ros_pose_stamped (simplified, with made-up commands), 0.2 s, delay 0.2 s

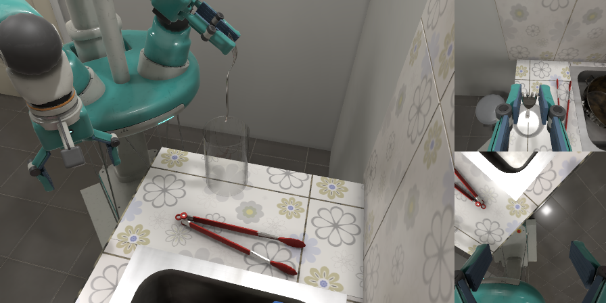R 590 -204 237, 0 0 -100, 0 -100 0, 96. L 549 94 375, 55 55 -62, 71 -71 0, 23. Camera 1067 -202 694, -62 35 -70, 50 87 -1
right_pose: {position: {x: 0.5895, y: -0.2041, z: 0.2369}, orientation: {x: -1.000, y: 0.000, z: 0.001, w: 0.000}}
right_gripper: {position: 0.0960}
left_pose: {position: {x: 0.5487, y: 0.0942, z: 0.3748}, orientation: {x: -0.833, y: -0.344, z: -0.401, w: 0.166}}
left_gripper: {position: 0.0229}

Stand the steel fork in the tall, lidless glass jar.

right_pose: {position: {x: 0.5896, y: -0.2041, z: 0.2368}, orientation: {x: -1.000, y: 0.000, z: 0.000, w: 0.000}}
left_pose: {position: {x: 0.5527, y: 0.0983, z: 0.3217}, orientation: {x: -0.833, y: -0.344, z: -0.401, w: 0.166}}
left_gripper: {position: 0.0004}
